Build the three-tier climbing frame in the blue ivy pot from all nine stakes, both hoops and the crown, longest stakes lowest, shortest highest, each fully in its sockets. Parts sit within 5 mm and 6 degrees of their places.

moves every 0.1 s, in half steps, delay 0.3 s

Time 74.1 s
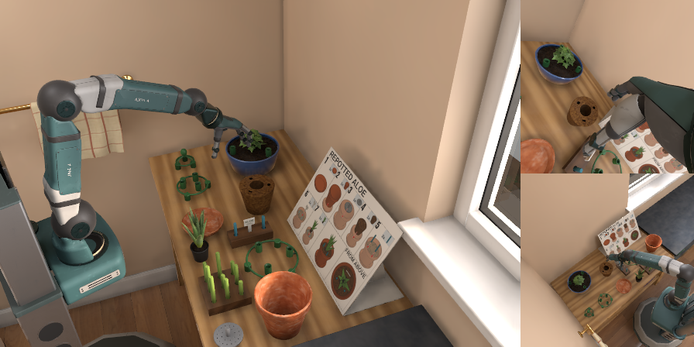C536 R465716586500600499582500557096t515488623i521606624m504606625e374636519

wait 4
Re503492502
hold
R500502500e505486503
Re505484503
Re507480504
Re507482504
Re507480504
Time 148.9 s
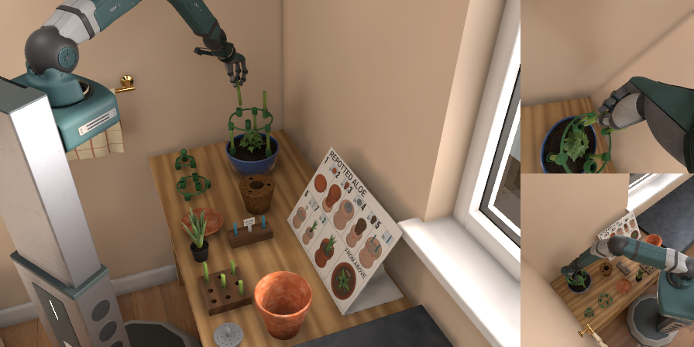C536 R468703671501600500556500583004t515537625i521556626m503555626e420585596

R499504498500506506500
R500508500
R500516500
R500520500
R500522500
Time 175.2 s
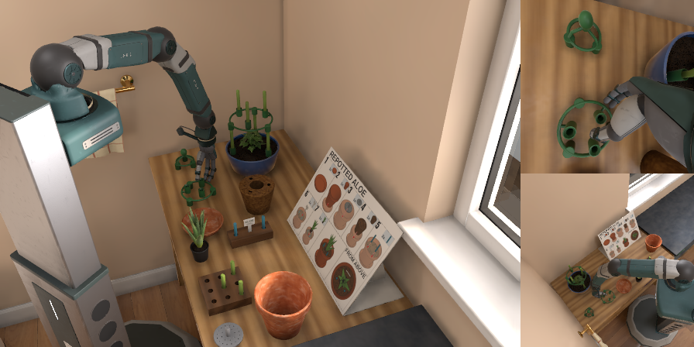C536 R433775627475579445533561572057t515511625i521583625m504583625e419636600

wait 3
Rt500505500i500495500m500495500
hold
Ri500495500m500495500
Rt500504500i500495500m500495500
Rt500504500i500495500m500495500
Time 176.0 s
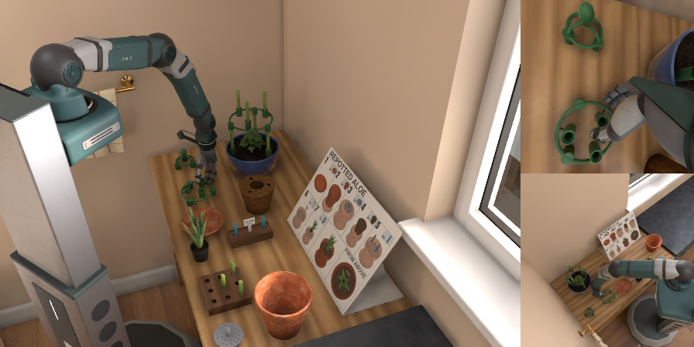C536 R433778627475580445533560573056t515511625i521582625m504582625e418640599

Rt500504500i500495500m500495500
Rt500504500i500495500m500495500
Rt500499500i500495500m500495500
Rt500503500i500499500m500499500
Rt501508498i500498499m500499499
R500496500m500500499
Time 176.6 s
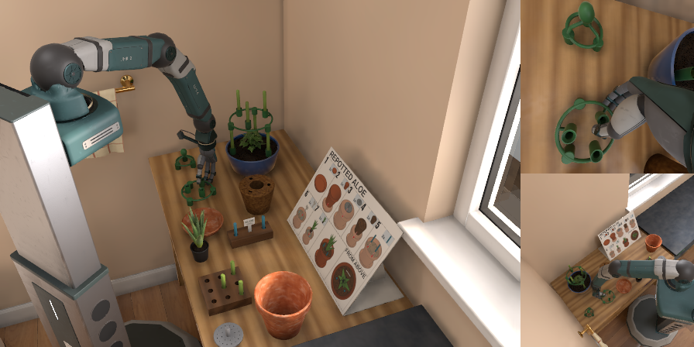C536 R433778627475580445533560573040t515518625i521573625m504573626e418640599

R500490500t500509499i500496499m500497499
R500472500500502500500t500506499i500494499
R502448499500508500500m500496499
R502424499500516500500
R502404499500520500500
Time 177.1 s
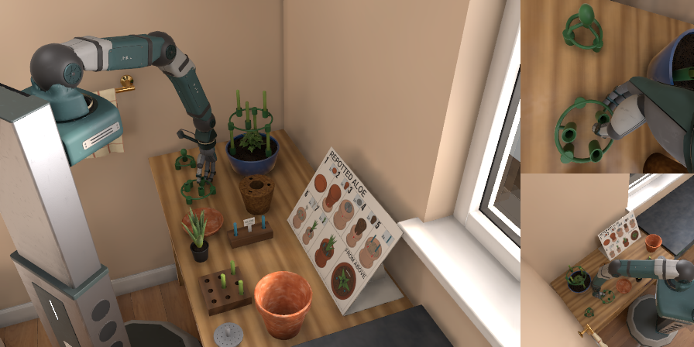C536 R433777627475580445533560573038t515520624i521573625m504573625e419639599

R502394499500522500500
R502392499498524501500
R502392499498524501500
R503392497498524501500
R507392499498526501500
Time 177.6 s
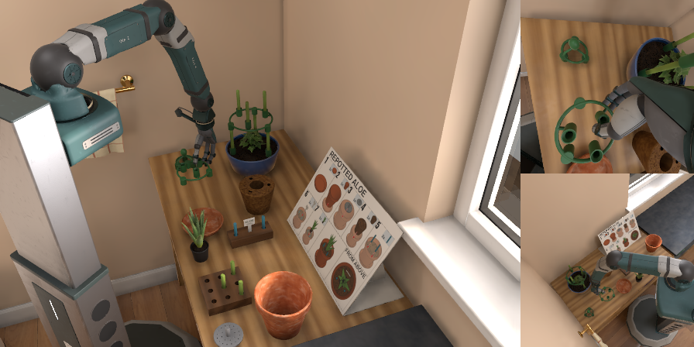C536 R433754627467581451545559567038t515519624i522572625m504572625e420616601

R513394502498528501500
R519404507497532503500
R528418511498536501500
R536434514498536501500
R542446519498536501500
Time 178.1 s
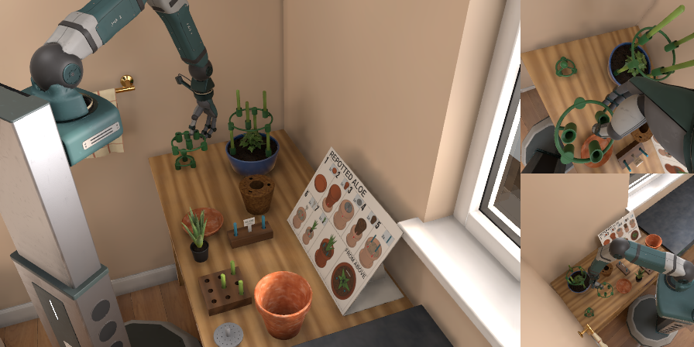C536 R435725627456581461560559554038t515519624i522572625m504572625e419590595

R547456521498536501500
R548462522500538500500
R549468521500538500500
R551474522500536500500
R554476523500536500500
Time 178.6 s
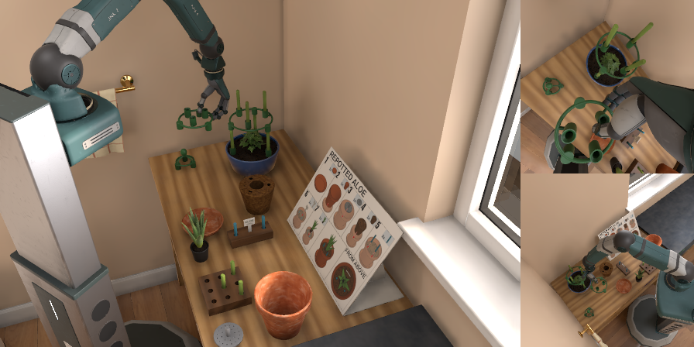C536 R445709633444580477574560530038t515519624i522572625m504572625e420581589

R555476524500536500500
R553476525500536500500
R552474524500536500500
R555474524500536500500
R555474524500538500500
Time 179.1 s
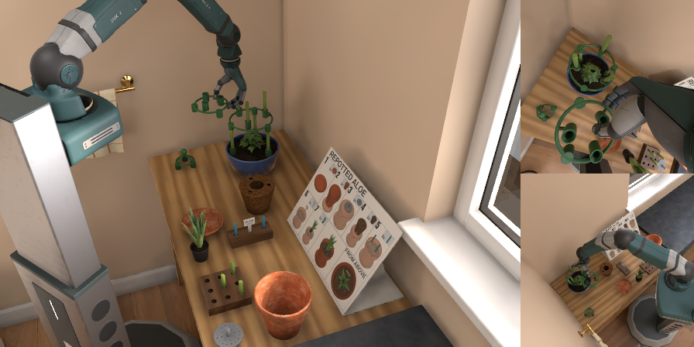C536 R459702640440580497580560503038t515519624i522572625m504572625e424582587

R556474526500538500500
R555474527500536500500
R553476525502536499500
R552478524502534499500
R548488522500534500500
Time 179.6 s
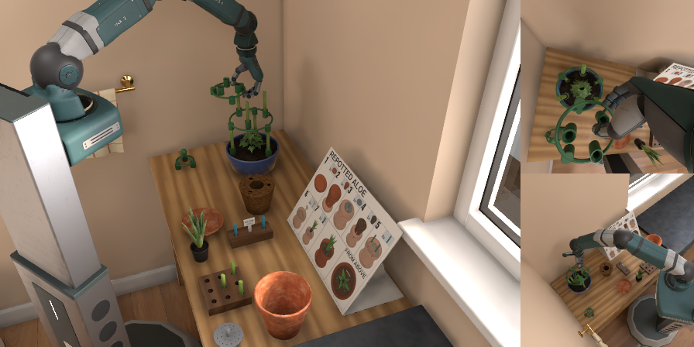C536 R474695648442580518576560476038t515519624i522572625m504572625e428588587

R541504520500532500500
R529524515500526500500
R515540508500518500500
R504538502
R500520500502502499500
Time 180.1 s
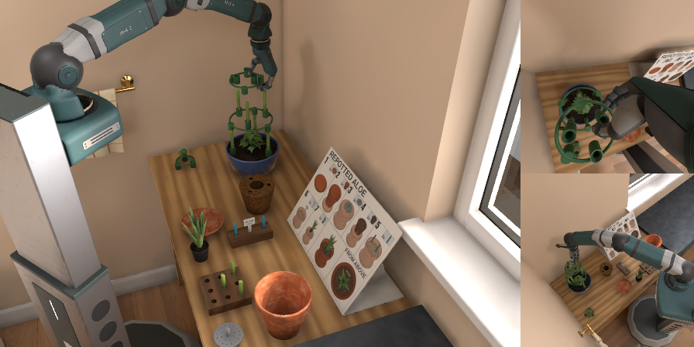C536 R486693654451580535565560454038t515519624i522572625m504572625e432599588

hold
hold
hold
hold
R500506500
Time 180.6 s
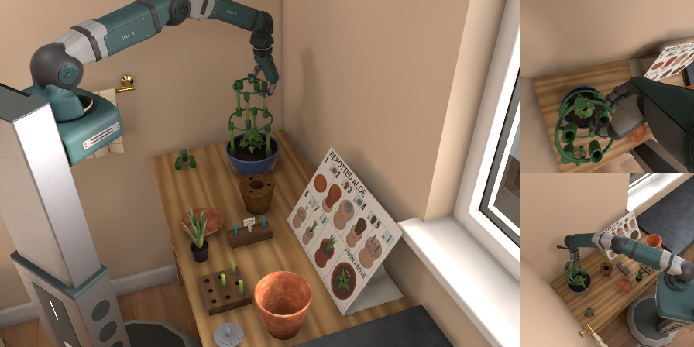C536 R487699655453580538563560450038t515519624i522572625m504572625e433606589

R500514500498498501500
R500520500
R500522500
R500522500
R499524498
R500516500
